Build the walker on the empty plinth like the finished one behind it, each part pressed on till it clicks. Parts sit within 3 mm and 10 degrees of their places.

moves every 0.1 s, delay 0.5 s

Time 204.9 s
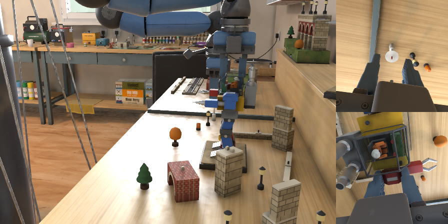C517 R539545445500600501402500522032e464487419 L538567506500600500478500402040e459501508

R500497499
hold
hold
R500497499499500500510
R501497499499500500506
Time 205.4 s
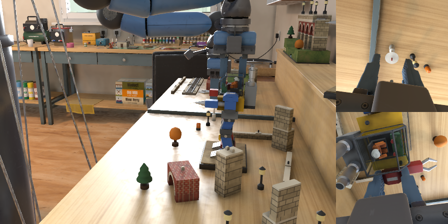C517 R539545445500600501403500522032e463488419 L538568506500600500478500402040e459501508

hold
hold
hold
hold
hold
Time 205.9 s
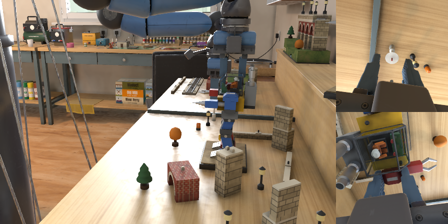C517 R539545445500600501403500522032e463488419 L538568506500600500478500402040e459501508

hold
hold
R499500500
hold
R499500500
hold
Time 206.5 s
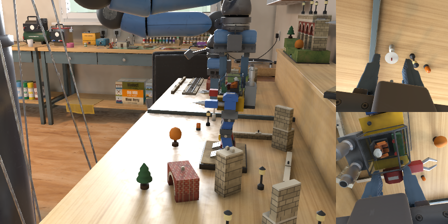C517 R539544444500600501402500522038e463488419 L538568506500600500478500402040e459501508

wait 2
R500494500500500499500 L499506500
R499486500 L499511500
R498473499501499498500 L499511500
R496462497501497497500 L499508500
R489458491501492494500 L500508500
R480460484501486492523 L500507500500500500460
R470470476500480491500 L499504500
